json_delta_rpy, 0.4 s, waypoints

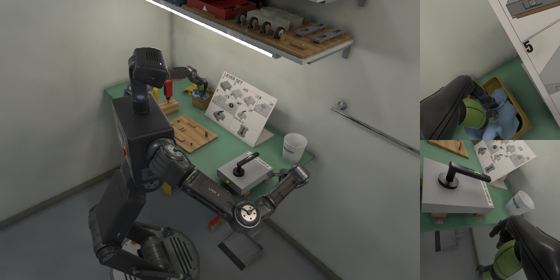R 538 -280 121, 1 0 -100, 44 90 0, 40, tips 15 9 125, 15 85 125, 6 44 74, -10 40 66, -21 39 59. L 565 635 80, 0 -1 -100, -90 -44 0, 0, tips 15 -37 125, 23 -49 125, 8 -48 126, -10 -41 59, -21 -41 53. Base. Camera -188 -988 1147, 35 69 -63, 90 -42 4

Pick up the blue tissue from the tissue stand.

{"right": {"position": {"x": 0.3, "y": 0.6, "z": 0.1}, "rotation": {"roll": 0.1, "pitch": 0.0, "yaw": 0.0}, "thumb": {"thumb_x": -0.1, "thumb_y": -0.4, "thumb_z": -0.1}, "index": {"index_x": 0.0, "index_y": 0.2, "index_z": 0.0}, "middle": {"middle_x": 0.0, "middle_y": 0.1, "middle_z": -0.1}, "ring": {"ring_x": -0.1, "ring_y": -0.1, "ring_z": 0.0}, "little": {"little_x": 0.3, "little_y": 0.2, "little_z": -0.4}}, "left": {"position": {"x": -0.4, "y": 0.5, "z": 37.3}, "rotation": {"roll": -0.1, "pitch": -0.1, "yaw": 0.0}, "thumb": {"thumb_x": 1.4, "thumb_y": -21.4, "thumb_z": -7.9}, "index": {"index_x": -2.5, "index_y": 9.3, "index_z": -4.0}, "middle": {"middle_x": -2.6, "middle_y": 9.7, "middle_z": -5.3}, "ring": {"ring_x": -1.0, "ring_y": -1.5, "ring_z": -1.9}, "little": {"little_x": 0.0, "little_y": -1.1, "little_z": -1.3}}, "base": {"forward": 0.1, "left": 0.0, "turn_left": 0.0}}
